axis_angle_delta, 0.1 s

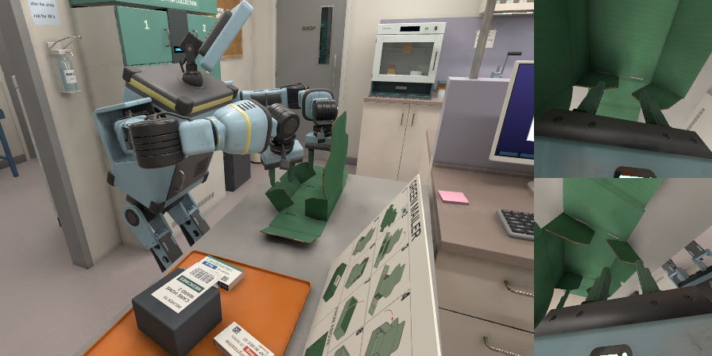R 475 -130 126, -11 33 -94, -79 -61 -12, 44. L 538 115 85, 1 -1 -100, -100 7 -1, 62. Base. Camera 767 -943 506, -35 85 -40, 92 38 -1

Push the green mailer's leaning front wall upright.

right position: -2.0 5.7 0.1; rotation: 0.34 0.27 -0.90 15.0
left position: 0.0 0.1 -0.4; rotation: 0.17 0.99 0.01 0.8; gripper: 6.2
base: 0.0 0.0 0.0
